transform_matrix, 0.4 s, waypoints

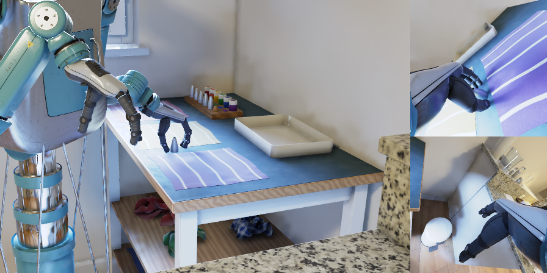R 401 -250 214, 0 0 -100, 100 0 0, 96, tips 15 -12 123, 21 106 124, 4 106 125. L 292 246 18, 6 8 -99, -58 -81 -10, 40, tips 15 -19 124, 21 -75 125, 4 -75 125. Base. Camera 928 -1029 508, -37 88 -31, 92 40 2
right matrix: 0.000 1.000 0.000 0.401 1.000 0.000 0.000 -0.250 0.000 0.000 -1.000 0.214; gripper: 0.096; thumb: 0.015 -0.012 0.123; index: 0.021 0.106 0.124; middle: 0.004 0.106 0.125
left matrix: 0.813 -0.579 0.060 0.292 -0.582 -0.809 0.084 0.246 0.000 -0.104 -0.995 0.018; gripper: 0.040; thumb: 0.015 -0.019 0.124; index: 0.021 -0.075 0.125; middle: 0.004 -0.075 0.125
base: 0.000 0.000 0.000

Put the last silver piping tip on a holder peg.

left matrix: 0.813 -0.579 0.060 0.292 -0.582 -0.809 0.084 0.246 0.000 -0.103 -0.995 0.019; gripper: 0.028; thumb: 0.015 -0.026 0.124; index: 0.021 -0.067 0.125; middle: 0.004 -0.067 0.126
